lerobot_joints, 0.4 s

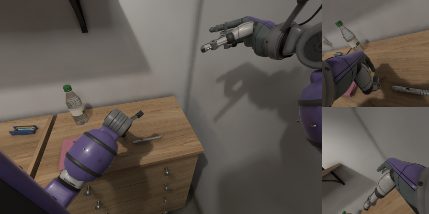R joints 77 6 -32 95 -125 59 -113, 548 145 467, -11 94 -34, 98 15 11, 72, tips 15 -12 123, 16 105 124, 6 44 75, -10 40 66. L joints 19 25 5 108 -8 -91 76, 426 418 51, 16 -4 -99, -24 -97 0, 6, tips 17 -32 106, 18 -62 108, 6 -43 74, -10 -40 66. Torso joints 485. Camera 131 43 586, 66 39 -64, 51 -86 0
{"right_j1.pos": 76.6, "right_j2.pos": 5.7, "right_j3.pos": -31.6, "right_j4.pos": 95.0, "right_j5.pos": -125.1, "right_j6.pos": 59.4, "right_j7.pos": -113.3, "right_grip.pos": 75, "right_thumb_x.pos": 15.1, "right_thumb_y.pos": -12.3, "right_thumb_z.pos": 123.0, "right_index_x.pos": 15.5, "right_index_y.pos": 105.5, "right_index_z.pos": 123.8, "right_middle_x.pos": 5.9, "right_middle_y.pos": 43.9, "right_middle_z.pos": 74.7, "right_ring_x.pos": -10.2, "right_ring_y.pos": 40.0, "right_ring_z.pos": 66.0, "left_j1.pos": 18.9, "left_j2.pos": 25.3, "left_j3.pos": 5.4, "left_j4.pos": 107.9, "left_j5.pos": -8.0, "left_j6.pos": -91.1, "left_j7.pos": 76.4, "left_grip.pos": 6, "left_thumb_x.pos": 17.4, "left_thumb_y.pos": -31.8, "left_thumb_z.pos": 106.4, "left_index_x.pos": 17.8, "left_index_y.pos": -62.3, "left_index_z.pos": 107.7, "left_middle_x.pos": 6.0, "left_middle_y.pos": -43.4, "left_middle_z.pos": 74.3, "left_ring_x.pos": -10.2, "left_ring_y.pos": -39.9, "left_ring_z.pos": 66.3, "t1.pos": 484.5}

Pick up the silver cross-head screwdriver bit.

{"right_j1.pos": 76.6, "right_j2.pos": 5.7, "right_j3.pos": -31.6, "right_j4.pos": 95.0, "right_j5.pos": -125.1, "right_j6.pos": 59.4, "right_j7.pos": -113.3, "right_grip.pos": 75, "right_thumb_x.pos": 14.9, "right_thumb_y.pos": -12.0, "right_thumb_z.pos": 123.1, "right_index_x.pos": 15.7, "right_index_y.pos": 105.6, "right_index_z.pos": 124.2, "right_middle_x.pos": 5.9, "right_middle_y.pos": 43.9, "right_middle_z.pos": 74.6, "right_ring_x.pos": -10.2, "right_ring_y.pos": 40.2, "right_ring_z.pos": 66.5, "left_j1.pos": 18.0, "left_j2.pos": 24.9, "left_j3.pos": 5.1, "left_j4.pos": 106.7, "left_j5.pos": -8.5, "left_j6.pos": -89.4, "left_j7.pos": 76.5, "left_grip.pos": 7, "left_thumb_x.pos": 17.3, "left_thumb_y.pos": -31.2, "left_thumb_z.pos": 106.6, "left_index_x.pos": 17.2, "left_index_y.pos": -62.4, "left_index_z.pos": 107.9, "left_middle_x.pos": 5.8, "left_middle_y.pos": -43.5, "left_middle_z.pos": 74.6, "left_ring_x.pos": -10.2, "left_ring_y.pos": -39.8, "left_ring_z.pos": 66.6, "t1.pos": 484.5}
